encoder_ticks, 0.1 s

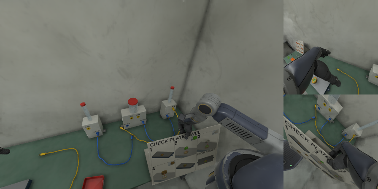R joints 91 78 -83 121 78 -91 25, 321 -330 283, -42 -3 -91, 91 5 -42, 0, tips 16 41 124, 21 53 125, 5 52 124, -12 50 120, -27 49 109. L joints 84 55 -48 124 39 -93 57, 440 420 422, 47 -12 -87, -62 -75 -23, 96, tips 15 12 123, 21 -106 124, 4 -106 125, -13 -107 122, -28 -104 102. Torso joints 699. Base. Camera 115 -26 774, 76 -24 -61, -30 -95 0
3082,2933,1104,3424,2932,1012,2328,0,16,41,124,21,53,125,5,52,124,-12,50,120,-27,49,109,3003,2670,1499,3457,2491,994,2698,96,15,12,123,21,-106,124,4,-106,125,-13,-107,122,-28,-104,102,699,0,0,2048

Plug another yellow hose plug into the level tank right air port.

3113,2928,1103,3388,2931,1016,2261,0,20,76,103,20,32,114,5,43,120,-12,47,119,-26,49,109,3004,2669,1498,3457,2490,995,2697,96,15,12,123,21,-106,124,4,-106,125,-13,-107,122,-28,-104,102,699,0,0,2048
